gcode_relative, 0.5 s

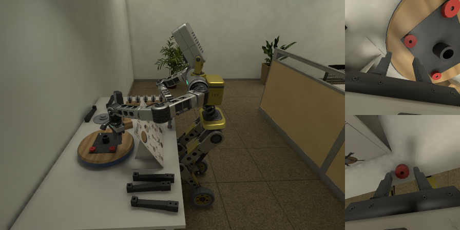R 229 -27 34, 0 0 -100, -6 -100 0, 52. L 540 308 138, 6 0 -100, 66 -75 4, 52. Base. Camera 217 1204 839, -1 -86 -51, -100 0 1

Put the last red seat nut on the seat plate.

T1 G91 G1 X-0.2 Y0.2 Z-17.0
